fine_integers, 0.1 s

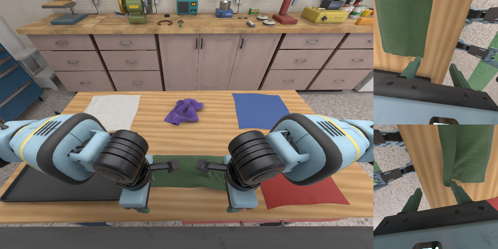R 292 -118 925, 1 -1 -100, 100 -1 1, 72. L 292 109 925, -1 -1 -100, -100 1 1, 72. Base. Head 0 49. Camera 169 0 1358, 66 0 -75, 0 -100 0
29215,-11829,92493,22214,22083,-20,7172,29161,10938,92485,22098,-22210,-5,7190,0,0,0,-12,8491

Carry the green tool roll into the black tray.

30637,-11935,93681,22247,22135,-118,7984,30559,10926,93619,22147,-22249,-101,8039,2,16,1,-5,8487
